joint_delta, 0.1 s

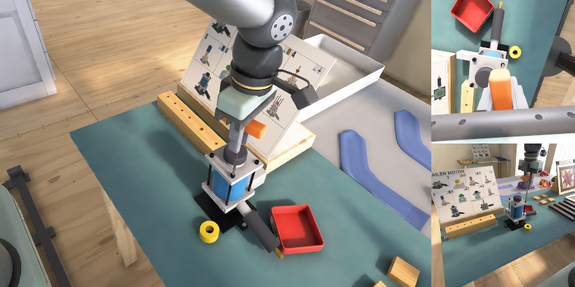R joints 10 16 -1 106 0 58 64, 500 -88 1097, 0 0 -100, -96 -26 0, 19. Torso joints 575. Camera 200 -342 1474, 49 51 -71, 78 -62 9

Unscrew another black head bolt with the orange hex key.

R481503477498510500782481 T501
